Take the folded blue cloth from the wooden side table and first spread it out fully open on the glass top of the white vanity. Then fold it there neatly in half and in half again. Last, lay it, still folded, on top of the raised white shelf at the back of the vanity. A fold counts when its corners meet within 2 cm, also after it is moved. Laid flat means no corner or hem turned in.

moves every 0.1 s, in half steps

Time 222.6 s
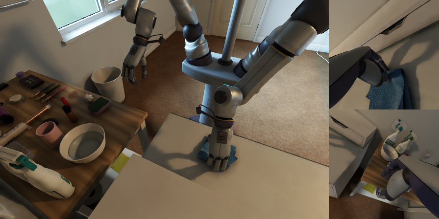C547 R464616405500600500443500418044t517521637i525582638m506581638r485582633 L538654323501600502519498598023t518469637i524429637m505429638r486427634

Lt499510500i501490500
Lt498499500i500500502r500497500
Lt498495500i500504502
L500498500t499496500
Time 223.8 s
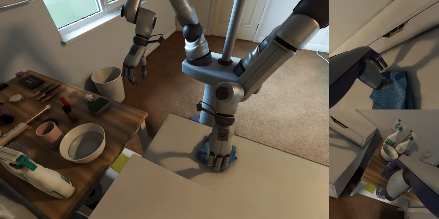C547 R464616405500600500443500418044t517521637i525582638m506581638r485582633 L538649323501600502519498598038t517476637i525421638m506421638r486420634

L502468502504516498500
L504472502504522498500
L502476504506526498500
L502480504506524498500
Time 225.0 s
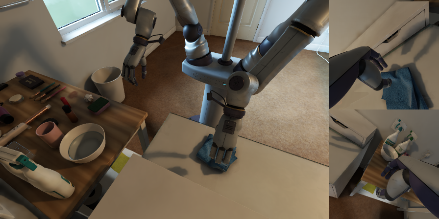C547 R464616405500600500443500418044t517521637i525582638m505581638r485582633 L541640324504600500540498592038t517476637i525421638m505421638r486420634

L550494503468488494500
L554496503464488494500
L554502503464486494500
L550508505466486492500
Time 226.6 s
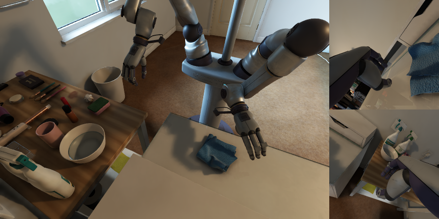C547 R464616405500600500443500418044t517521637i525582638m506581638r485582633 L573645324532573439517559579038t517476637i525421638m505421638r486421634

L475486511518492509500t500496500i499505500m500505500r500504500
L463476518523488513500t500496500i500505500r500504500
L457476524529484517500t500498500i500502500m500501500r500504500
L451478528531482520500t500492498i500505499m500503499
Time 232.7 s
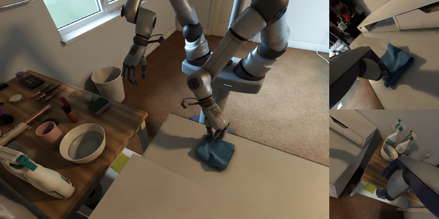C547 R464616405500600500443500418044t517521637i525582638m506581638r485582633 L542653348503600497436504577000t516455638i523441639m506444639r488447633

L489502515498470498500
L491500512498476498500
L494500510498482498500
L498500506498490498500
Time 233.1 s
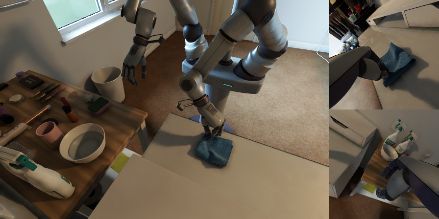C547 R464616405500600500443500418044t517521637i525582638m505581638r485582633 L541653350505600496425507565000t516454638i523441639m506444639r488447633

hold
hold
hold
R506500492494500498500t500503500i500499500r500498500 L498486494500504500500
R515498481488500497500t500507499i500496500m500499500 L495470490502510498500
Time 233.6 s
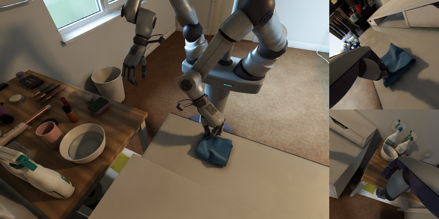C547 R464616404501600498443499418043t517522637i525581638m506581638r485582633 L541652350505600495425507566000t516454638i523441639m505444639r488447633

R523498473486500495500t500502500i500499500 L493458488504522492500
R528498467484498493500t500505500i500497500m500498500 L491452488505530488500
R528498465482498491500t500498500i500501500m500499500 L491450486507536484500
R528498461481498489500 L489450481507540478500
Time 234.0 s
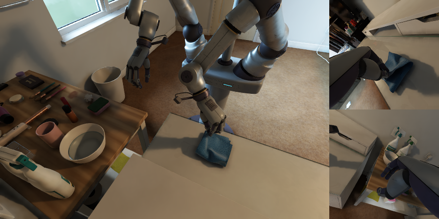C547 R470616397505599487444492418036t517526637i525579638m506580638r486580633 L539642347513599498441509580000t516455638i523441639m506444639r488447633

R528500461481498487500i500501500 L487450479507542476500
R526502461483496485500 L487450477507542474500
R526502461483498485500 L487450473507542472500
R522504461481498483500 L486448469506542470500
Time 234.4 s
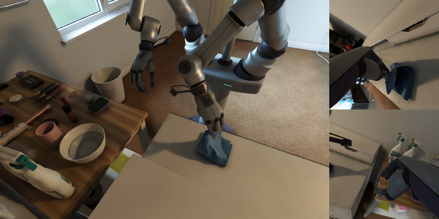C547 R476616388516595474444487418040t517524636i525580638m506580638r486580633 L537631342531595497472512595000t516454638i523441639m506444639r488447633

R522504459481496479500 L488448465506540468500
R522508459485496477500 L486450465506538466500
R522508459487494475500 L490450469504538464500
R520508457487494475500 L491446474504538462500
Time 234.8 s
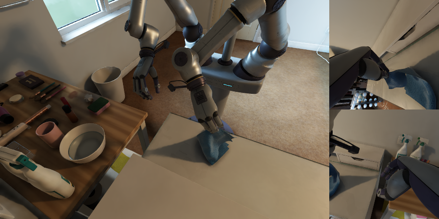C547 R482617378532587464444486418040t517523636i525580638m506580638r486580633 L535619334552585488505511599000t516454638i523442639m505444639r488447633

R520508457487496473500 L493442478504536462500
R520508457489494473500 L497440482504534462500
R518510457491492476500 L501442488502530462500
R518510457493492478500 L503442490502526464500
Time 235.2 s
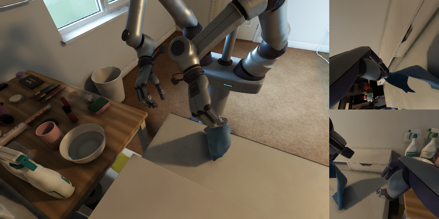C547 R488618368550576459446491416040t517523636i525580638m506580638r486580633 L535606329569568475532502595000t516454638i523442639m505444639r488447633

R520512455493492478500 L502438492502524468500
R522510455495492478500 L504438492499520474500
R520510459497492480500 L504440492497512488500
R518510461497492482500 L506442490496504502500
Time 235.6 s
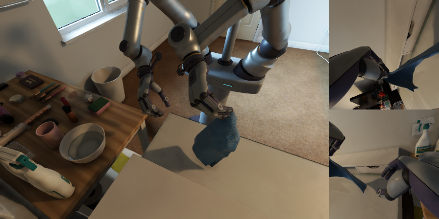C547 R493620359565565461451497413040t517523636i525580638m505580638r486580633 L536592327576555464545496589000t516454638i523442639m506444639r488447633

R514508465497492484500 L506450492496500508500
R511506473497494486500 L504464494496498508500
R507504484498496492500 L502480496
hold
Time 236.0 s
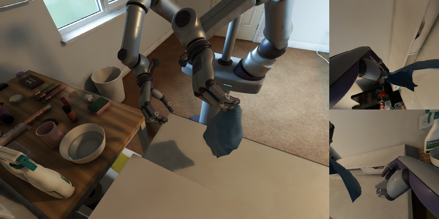C547 R496622353573558463455500411040t517523636i525580638m506580638r486580633 L537584326573557463545500589000t516454638i523442639m505444639r488447633

hold
L500500500
hold
hold
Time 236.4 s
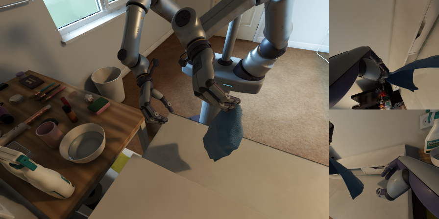C547 R496622353573558463455500411040t517523636i525580638m505580638r486580633 L537583325573557463545500589000t516454638i523442639m506444639r488447633

hold
hold
hold
hold
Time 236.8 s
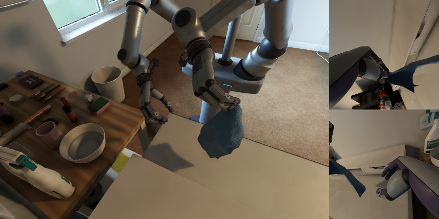C547 R496622353573558463455500411040t517523636i525580638m506580638r486580633 L537583326573557463545500589000t516454638i523442639m505444639r488447633

hold
hold
hold
hold
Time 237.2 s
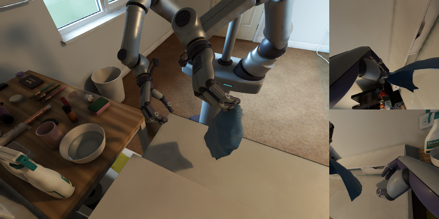C547 R496622353573558463455500411040t517523636i525580638m505580638r486580633 L537583326573557463545500589000t516454638i523442639m505444639r488447633

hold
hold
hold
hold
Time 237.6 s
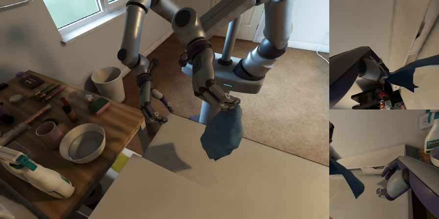C547 R496622353573558463455500411040t517523636i525580638m505580638r486580633 L537583326573557463545500589000t516454638i523442639m506444639r488447633

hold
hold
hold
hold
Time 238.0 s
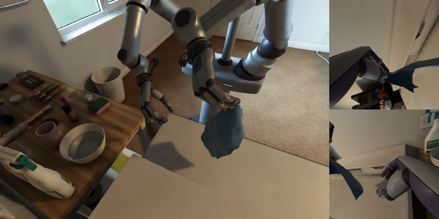C547 R496622353573558463455500411040t517523636i525580638m506580638r486580633 L537583326573557463545500589000t516454638i523442639m506444639r488447633

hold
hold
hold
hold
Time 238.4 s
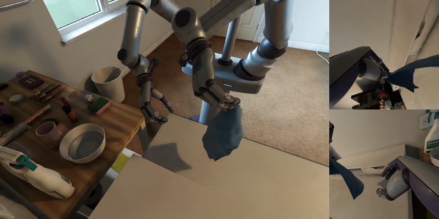C547 R496622353573558463455500411040t517523636i525580638m505580638r486580633 L537583326573557463545500589000t516454638i523442639m505444639r488447633

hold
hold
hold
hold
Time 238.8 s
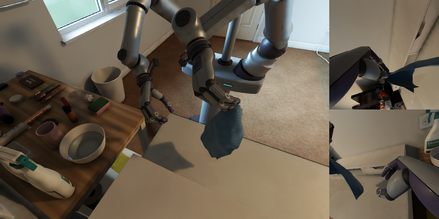C547 R496622353573558463455500411040t517523636i525580638m506580638r486580633 L537583326573557463545500589000t516454638i523442639m506444639r488447633

R502500502502502500500t500499500i500501500m500501500r500501500 L502500500
R510500505510508499500t500498500i500502500m500502500r500502500 L508498496502496502500
R522500509520516497500 L514496491502490504500
R533502512524522499500 L521496487502486504500
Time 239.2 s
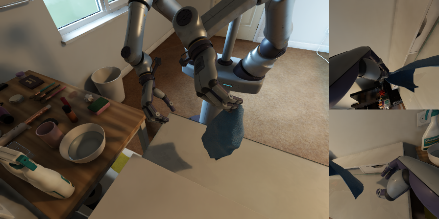C547 R498622354571560463449507414043t517522636i525581638m505581638r485582633 L539583325574559466542500591000t516454638i523442639m506444639r488447633

R539502516526526499500 L525494485502482506500
R545502518526528501500 L527492483502482506500
R549502521522528505500 L529494483502482506500
R551504519518530509500 L529494483502482506500
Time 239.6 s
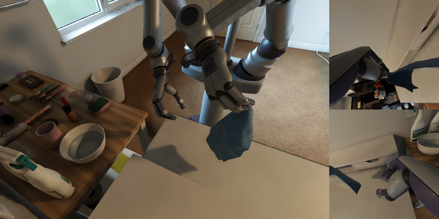C547 R507622358562567461433521429043t517522636i525582638m506582638r485582633 L544582322575562477529500596000t516454638i523441639m506444639r488447633

R551506517516530509500 L527494483500482506500
R553506513509530512500 L529494483502480506500
R554506507501530516500 L529494481502480506500
R554506497495530518500 L529494483502482506500
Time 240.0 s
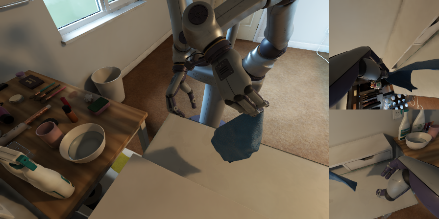C547 R518623361546575453417518448043t517522636i525582638m505582638r485582633 L551581318574566489515500599000t516454638i523441639m505444639r488447633

R551508491489530517500 L525494485502484506500
R549506484483528517500 L523494487500486506500
R545506478477526517500 L516496491500490504500
R541508474473524515500 L508498494
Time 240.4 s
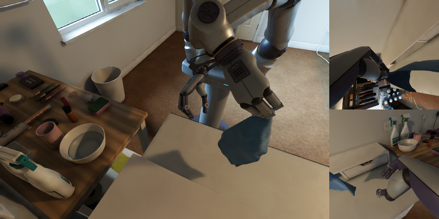C547 R527625357524573436406501466043t517522636i525582638m505582638r485582633 L555580316572569497504500600000t516454638i523441639m505443639r488447633

R537508472469520514500 L502500498500498500500
R535508472465518512500 L500500500
R535508472464516508500
R535508474462514506500
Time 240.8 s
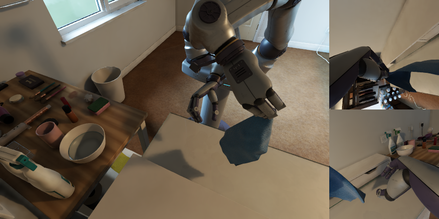C547 R535626350508556417403486481043t517522636i525582638m506582638r485582633 L556580316572569498503500600000t516454638i523441639m506443639r488447633

R529508475464510504500
R523508479470506502500
R517506483480504501500
R510502493490502499500
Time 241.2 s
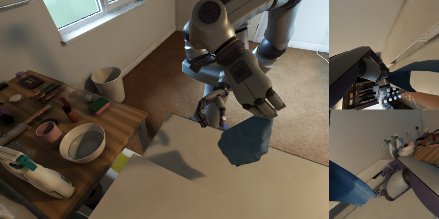C547 R540626345503537407402481490043t517522636i525582638m505582638r485582633 L556580316572569498503500600000t516454638i523441639m505443639r488447633

hold
R500500500
hold
hold
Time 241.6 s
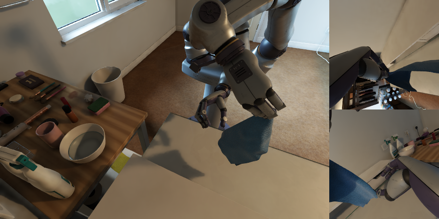C547 R540626345502535406402481490043t517522636i525582638m505582638r485582633 L556580316572569498503500600000t516454638i523441639m506443639r488447633

hold
hold
hold
hold
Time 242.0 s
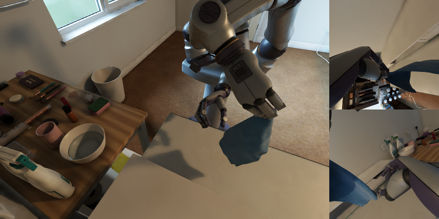C547 R540626345502535406402481490043t517522636i525582638m505582638r485582633 L556580316572569498503500600000t516454638i523441639m505443639r488447633

hold
hold
hold
hold
hold
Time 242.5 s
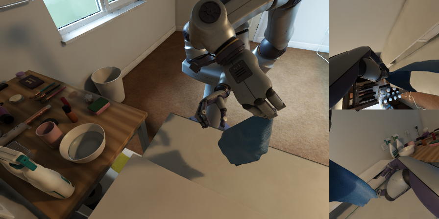C547 R540626345502535406402481490043t517522636i525582638m506582638r485582633 L556580316572569498503500600000t516454638i523441639m506443639r488447633

hold
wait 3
R506502496500502494500
R512506493501506488500
R519508489499508482500
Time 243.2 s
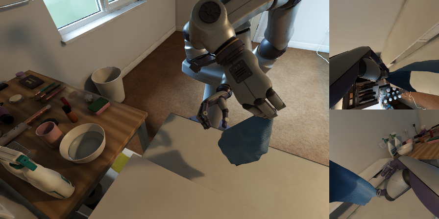C547 R542627343502535406401487493043t517522636i525582638m506582638r485582633 L556580316572569498503500600000t516454638i523441639m506443639r488447633

R519510485499506482500
R513510479501504486500
R507512472
R504512468
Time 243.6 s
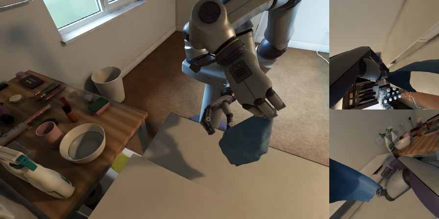C547 R545630338502535406400495496043t517522636i525582638m505582638r485582633 L556580316572569498503500600000t516454638i523441639m505443639r488447633

R502510470
R501508482
hold
hold
hold
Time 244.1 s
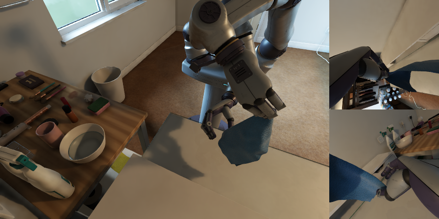C547 R545631335502535406400495496043t517522636i525582638m505582638r485582633 L556580316572569498503500600000t516454638i523441639m506443639r488447633

Rt500505500i500495500m500495500r500496500
hold
Ri500495500m500495500r500496500
Rt500503500i500495500m500495500r500496500
